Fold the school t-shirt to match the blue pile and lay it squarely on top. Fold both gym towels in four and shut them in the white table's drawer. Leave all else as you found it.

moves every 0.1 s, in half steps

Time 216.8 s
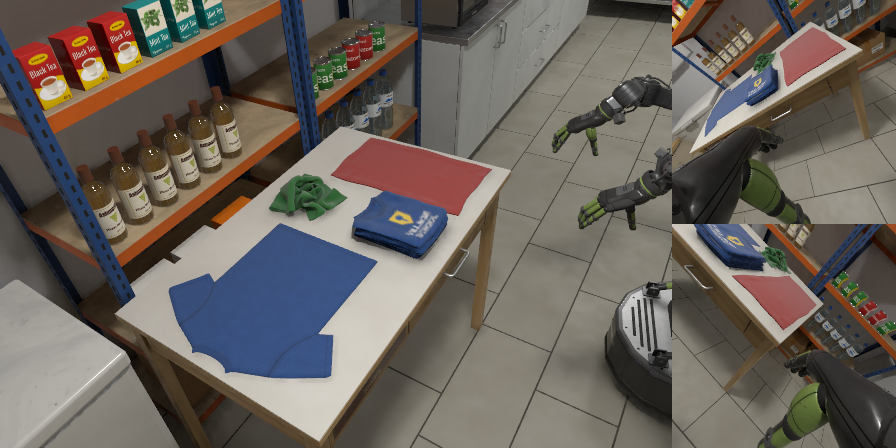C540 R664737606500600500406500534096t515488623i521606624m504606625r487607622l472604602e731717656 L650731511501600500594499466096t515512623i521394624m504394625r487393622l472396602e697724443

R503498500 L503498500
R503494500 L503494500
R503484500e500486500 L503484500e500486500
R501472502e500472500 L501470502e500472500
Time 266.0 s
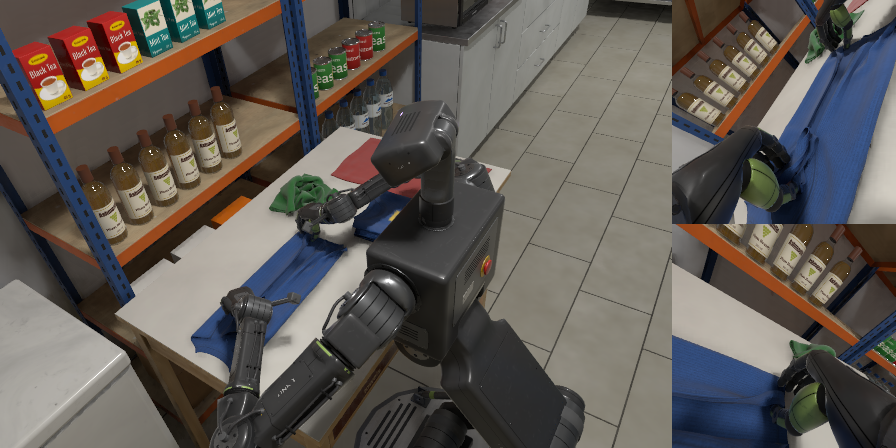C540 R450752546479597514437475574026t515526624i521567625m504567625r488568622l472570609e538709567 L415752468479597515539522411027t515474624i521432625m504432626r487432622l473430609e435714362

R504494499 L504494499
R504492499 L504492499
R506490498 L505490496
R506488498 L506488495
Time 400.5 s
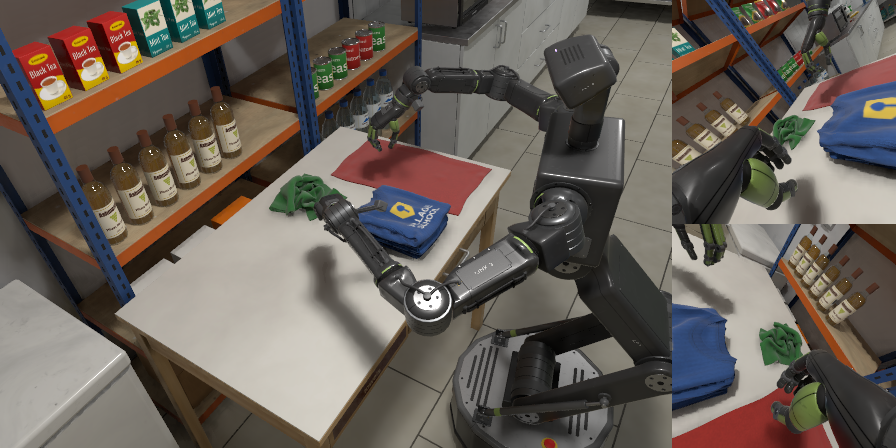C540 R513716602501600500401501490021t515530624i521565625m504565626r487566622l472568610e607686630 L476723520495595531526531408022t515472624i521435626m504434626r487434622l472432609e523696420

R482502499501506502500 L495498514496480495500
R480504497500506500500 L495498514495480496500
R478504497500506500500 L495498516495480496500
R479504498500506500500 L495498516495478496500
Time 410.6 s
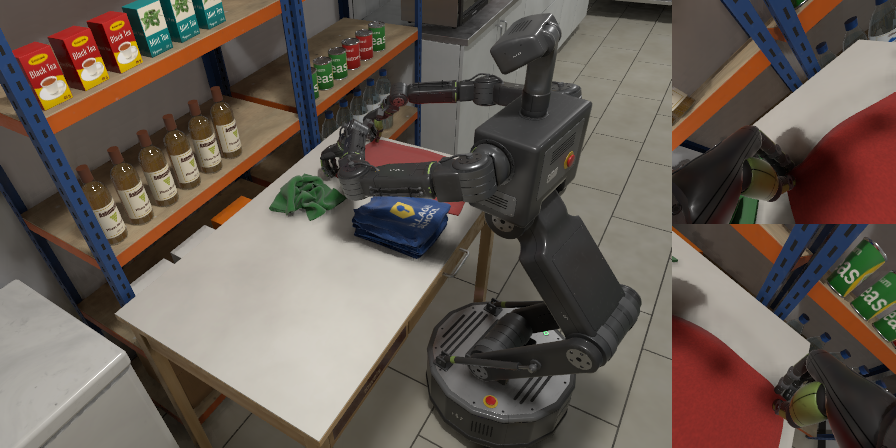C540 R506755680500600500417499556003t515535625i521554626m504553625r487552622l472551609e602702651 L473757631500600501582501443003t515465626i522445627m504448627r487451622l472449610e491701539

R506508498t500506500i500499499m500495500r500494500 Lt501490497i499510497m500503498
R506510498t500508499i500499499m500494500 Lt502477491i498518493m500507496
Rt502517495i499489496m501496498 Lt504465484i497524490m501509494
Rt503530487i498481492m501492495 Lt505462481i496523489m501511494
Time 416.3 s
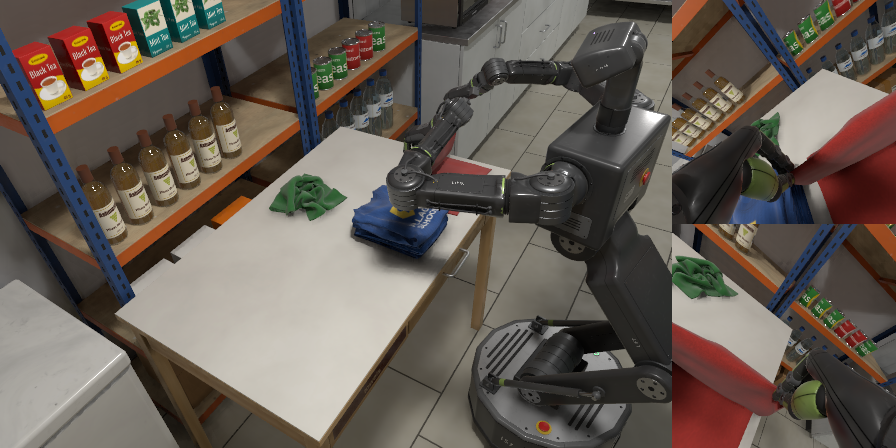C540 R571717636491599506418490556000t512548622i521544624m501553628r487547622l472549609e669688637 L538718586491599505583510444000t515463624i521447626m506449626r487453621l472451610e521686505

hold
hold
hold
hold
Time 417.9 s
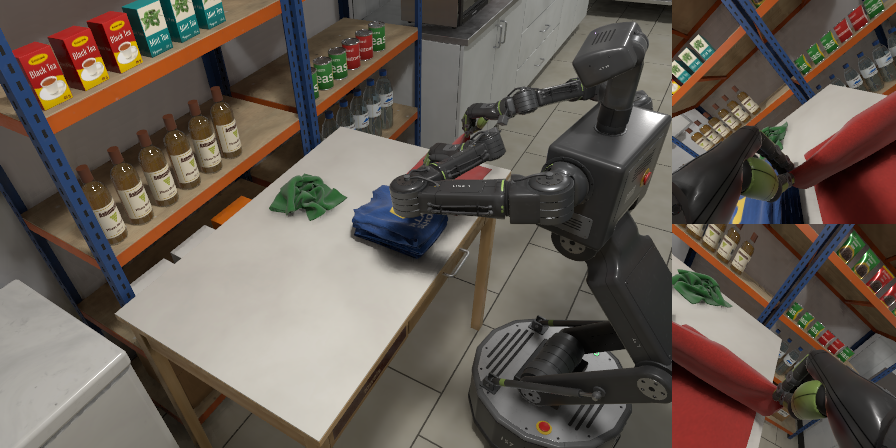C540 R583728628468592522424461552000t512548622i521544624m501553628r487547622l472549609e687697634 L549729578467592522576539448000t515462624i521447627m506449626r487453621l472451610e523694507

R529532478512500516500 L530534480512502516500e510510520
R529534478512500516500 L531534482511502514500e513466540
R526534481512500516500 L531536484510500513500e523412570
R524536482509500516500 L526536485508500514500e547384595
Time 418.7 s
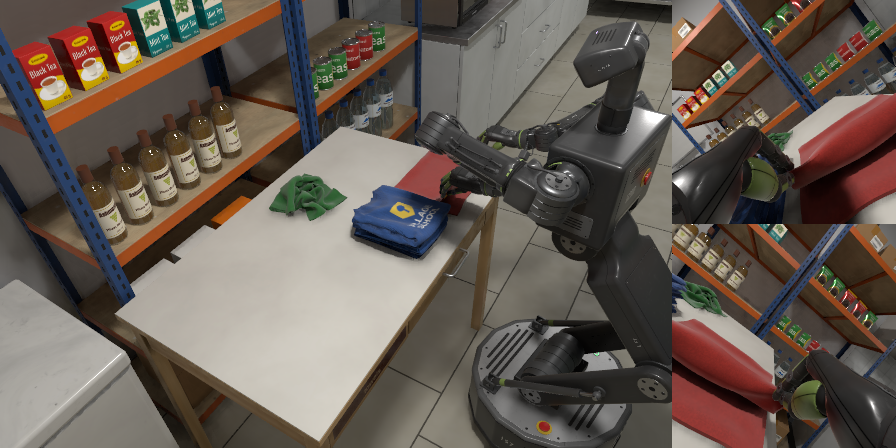C540 R592742622450579534435439545000t512548622i521544624m501553628r487547622l472549609e701708628 L559743573450579535565561455000t515462624i521446627m506448626r487453621l472451610e543670537

R509522488506500508500 L510524487505498506500e567492552
R507518492505500506500 L508518491504500505500e554494539
R505510496 L505508496502500503500e531498522
L503502498
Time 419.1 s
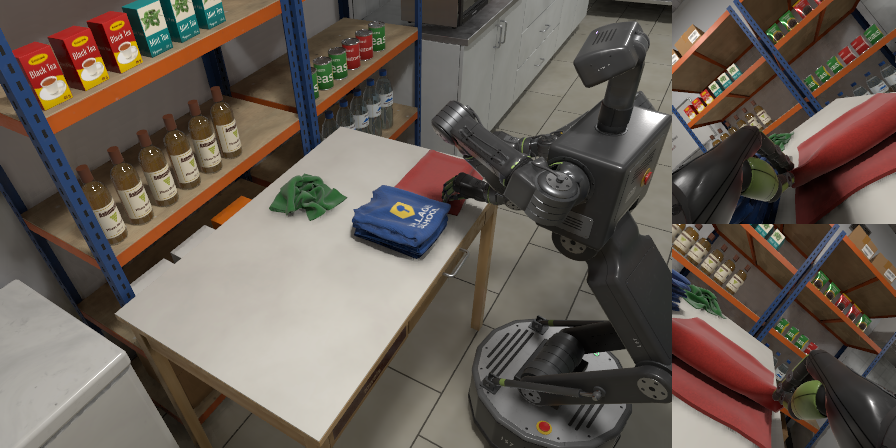C540 R593746621447577536437436543000t512548622i521544624m501553628r487547622l472549609e703710626 L560746572447576537563565457000t515462624i521446627m506448626r487453621l472451610e554668546

hold
hold
L500498497
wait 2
L499498496
hold
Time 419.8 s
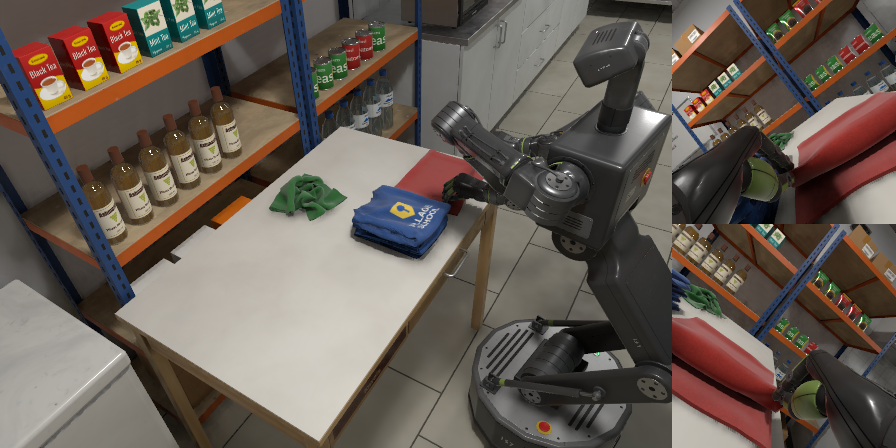C540 R593746621447577536437436544000t512548622i521544624m501553628r487547622l472549609e703710626 L560747571447577537563564457000t515462624i521446627m506448626r487453621l472451610e554669546

hold
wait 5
R502500496501500502500 L500502497500504500500
R504504495502500503500 L502504496499510498500e491502494
R505506494502500503500 L504506492497516500500e479508488
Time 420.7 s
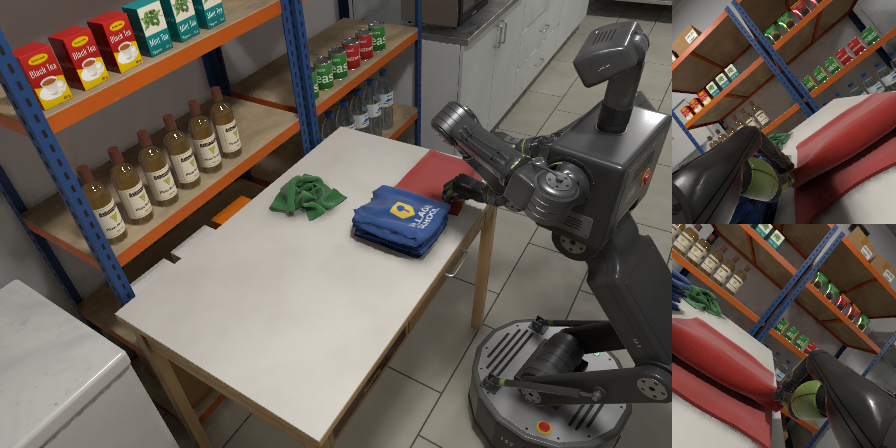C540 R594746621446576537437435543000t512548622i521544624m501553628r487547622l472549609e703710626 L560747571449577538562564454000t515462624i521446627m506448626r487453621l472451610e554669545

R506508491502500503500 L503508490497520500500e472512483
R507508492504500505500 L503510490499522498500e458520474
R507510492504500505500 L506510491498524497500e442528459
R508510494505500504500 L506510491498526497500e435534447
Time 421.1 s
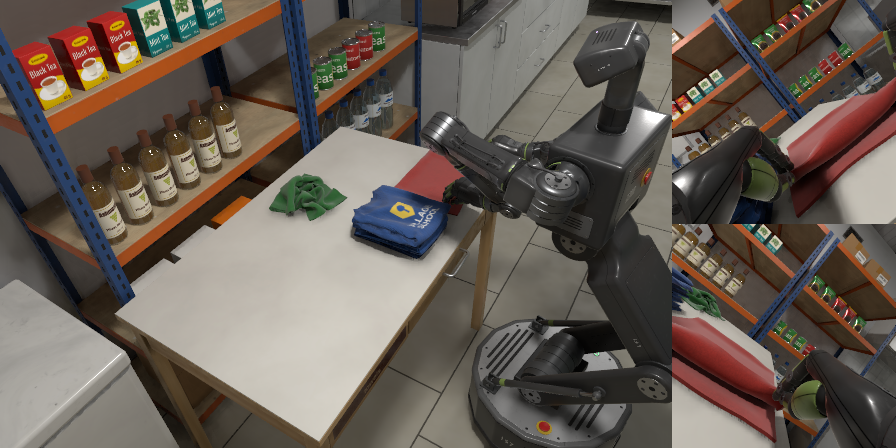C540 R595748620444573538440432542000t512549622i521544624m501553628r487547622l472549609e704712624 L561750570456579544555562443000t515462624i521446627m506448626r487453621l472451610e545673539

R508512491505500504500 L506512491498526497500e437538440
R510510493504500505500 L504510492499524498500e443536438
R507510492504500505500 L504508492499522498500e449528439
R505508494504500505500 L502506493499518498500e461518449
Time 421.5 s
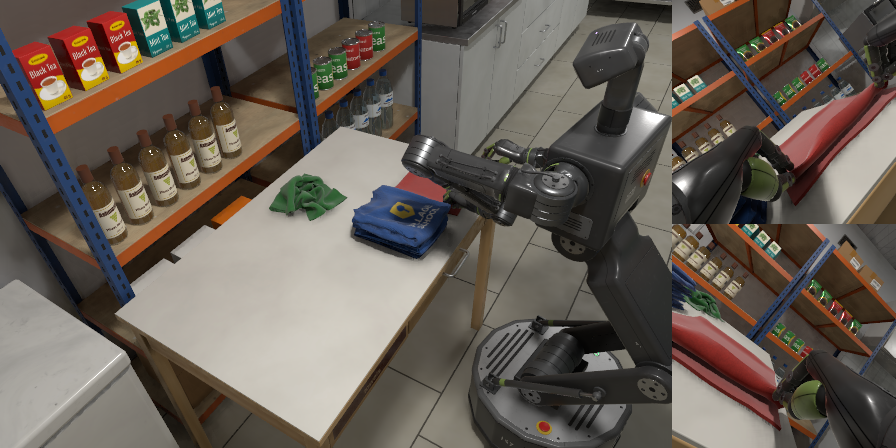C540 R597751619442571540442429540000t512549622i521544624m501553628r487547622l472549609e705714623 L563752569466580549545560433000t516462624i521446627m506448626r487453621l472451610e532681526

R504504495 L502504496500514497500e474512462
L502504496
hold
hold
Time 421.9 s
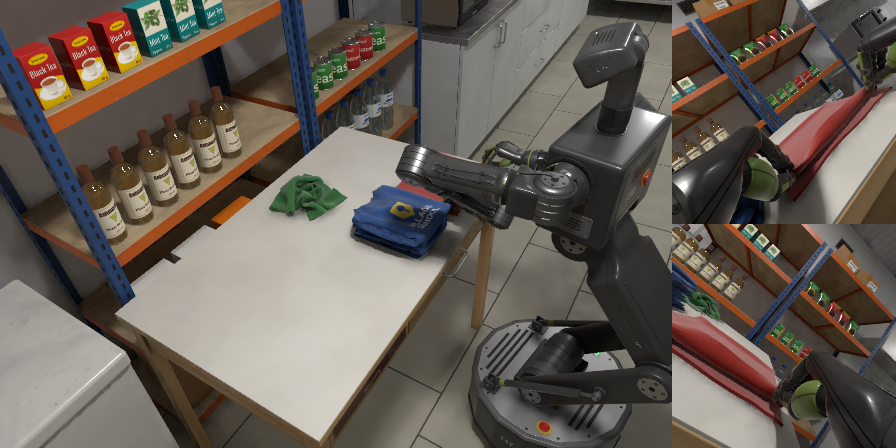C540 R597752618441569541443428539000t512549622i521544624m501553628r487547622l472549609e706714623 L563753569470581551541559431000t516462624i521446627m506448626r487453621l472451610e529682522

Rt506523487i497488493m504487492r500502500l500502500 Lt503469485i498522491m499509495r500499501l500498500e496502495
R502496496t505506496i499500499m503497496r499510501l499508501 L500496497t501485493i499508496m499499497r500491501l498490501e494508489
Rt503485502i501515502m502509498r500515500l499515501 Lt500504499i500492499m498490498r499485501l499484501e492510486
Rt503477503i500519502m503513498r499520501l500516500 Lt499512500i500487499m499489499r500483500l501485500
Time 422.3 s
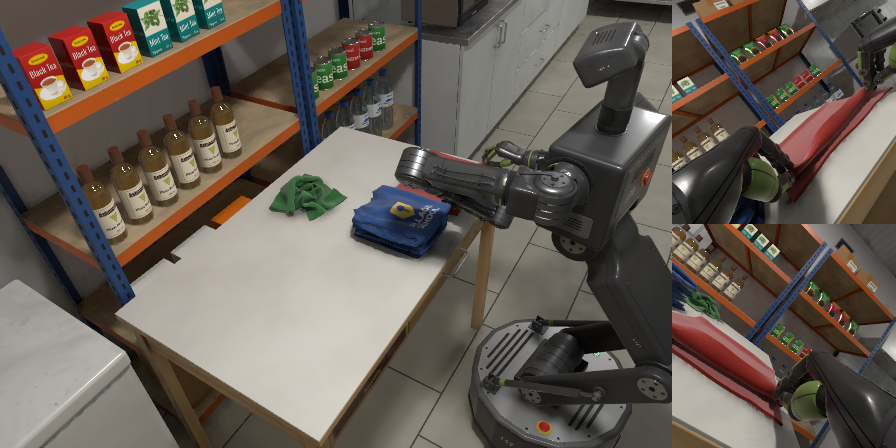C540 R597752618441569541443428539000t512548621i522548624m502556627r487555622l471556610e706714623 L563753569470581551541559431002t515461623i521444627m505444625r487445622l471443611e528683520

Rt503474504i500516502m503513498r501512500l500510500 Lt500515501i500484499m499487500r501489500l501489499
Rt502484502i499513501m502508499r501507499l501507499 Li500491499m500491501r501493499l501493499
Rt500495500i499506500r501502499l501504500 Lt500504501i500498500m500496501
Rt499500500m500499500 Li500502500
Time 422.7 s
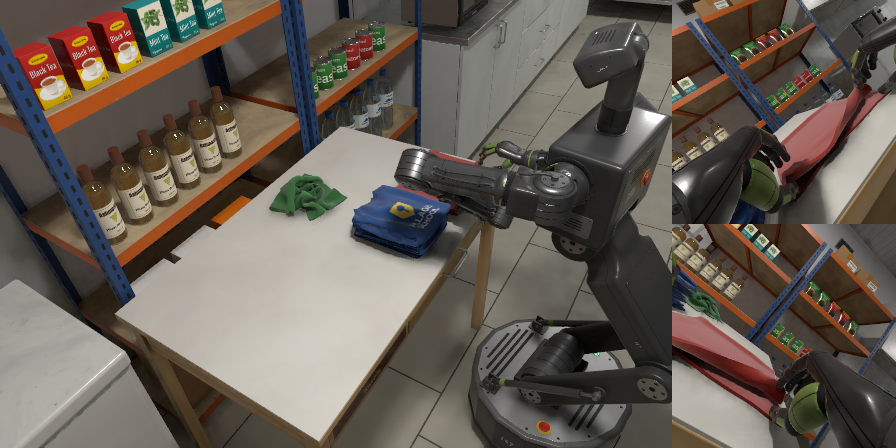C540 R597752618441569541443428539027t515525624i521566626m504568625r488567622l472568609e706714623 L563753569470581551541559431029t515475624i521431625m504432625r488433621l472431610e528684519

Rt500501500l500502500 Lt500499500m500501500r500499500
Lt500499500
hold
R500494497 L502496496e494504492
R500492497 L502494496e493508488
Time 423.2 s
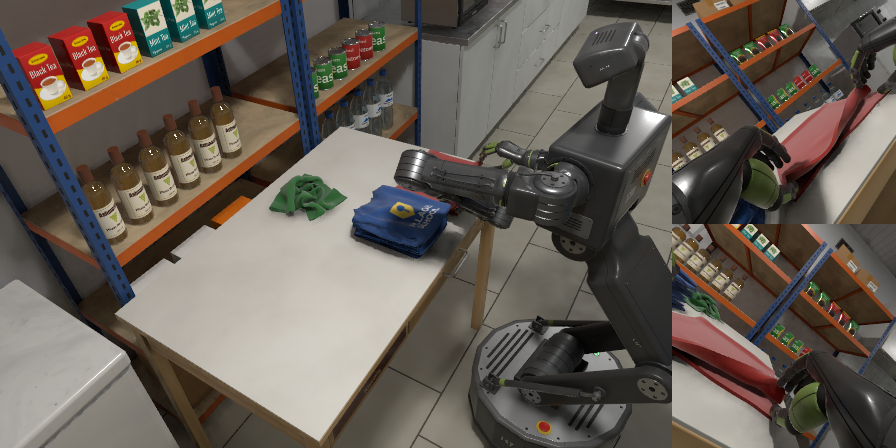C540 R597751618441569541443428539025t515526624i521567625m504567625r488568622l472570609e706714623 L564753569470581551541559431026t515474625i521433625m504433625r488432621l472430610e527684519

R502492496 L502492496500500500500e490508483
R502492496 L502492496e490508483
R504490495 L502490496497500500500e490502483
R504488495 L502490496495500496500e487496480
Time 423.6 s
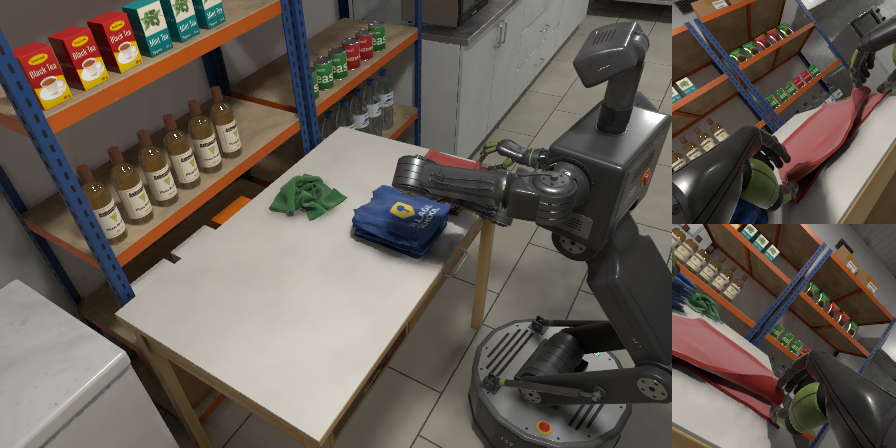C540 R598750618441569541443428539026t515526624i521567625m504567625r488568622l472570609e706713623 L564751568470582549542557429026t515474625i521433625m504433625r488432621l472430610e526686515

R505486494 L502484496492500496500e488492477
R508484494 L502482496491500494500e488486477
R506480495 L502478499491500494500e489482478
R504476495499494496500 L498474501488504494500
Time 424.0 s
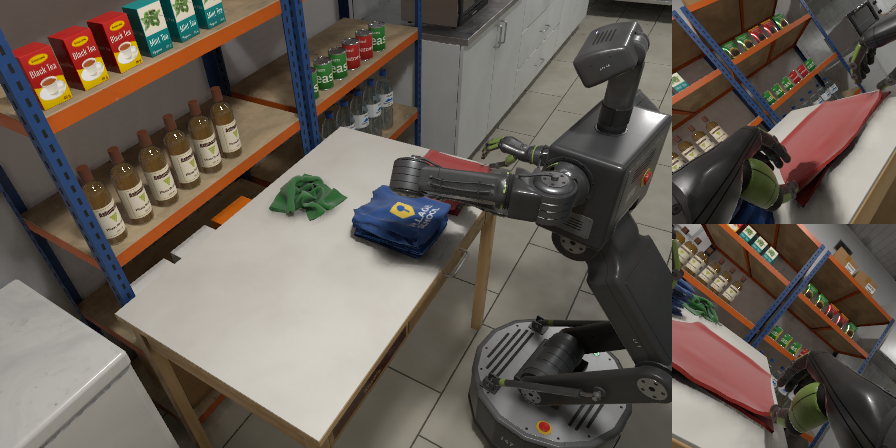C540 R599747617441570541442428539026t515526624i521567625m504567625r488568622l472570609e708711623 L564748568474586543544550425026t515474625i521433625m504433625r488432621l472430610e523683511

R499470496496484491500 L494470505487510492500
R495460494492476486500 L488466511484512492500e480458440
R493450490492472483500 L486460518484512492500
R492446486492472483500 L483456520484512492500
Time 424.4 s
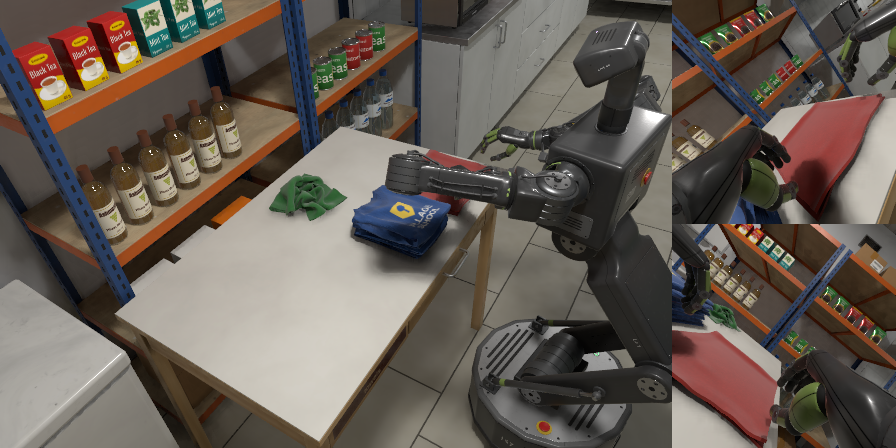C540 R598738615443578527429437530026t515526624i521567625m504567625r488568622l472570609e712701624 L562741571482592534539539417026t515474625i521433625m504433625r488432621l472430610e520673501

R491448484492472483500 L480456523484514492500
R490456483492470483500 L478458524484514492500
R488466481495470484500 L478460521484512492500e513434470
R490476480496472485500 L484468515485512494500e513444478
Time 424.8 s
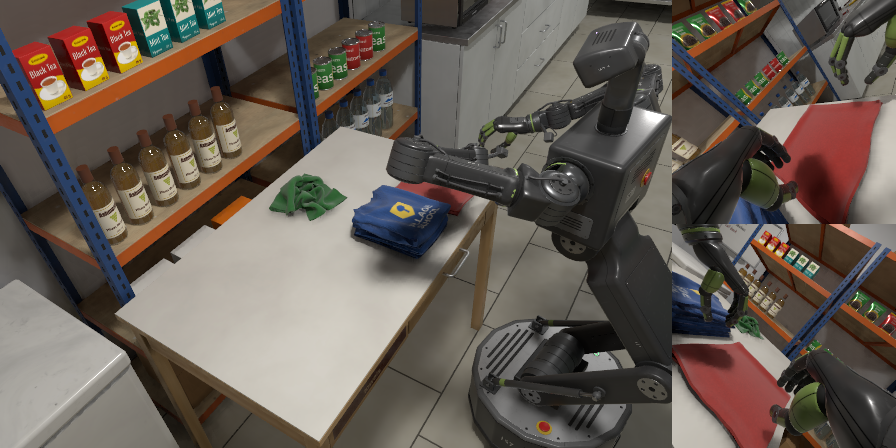C540 R596731611449585512416448516026t515526624i521567625m504567625r488568622l472570609e713692626 L558733576491597524533526409026t515474625i521433625m504433625r488432621l472430610e522659493

R493484480499478488500 L488478507492512496500e509464478
R494488482501482492500 L488482504496512498500e504478479
R494492482501482492500 L488486501497512500500
R494492482501482492500 L488486501497512500500
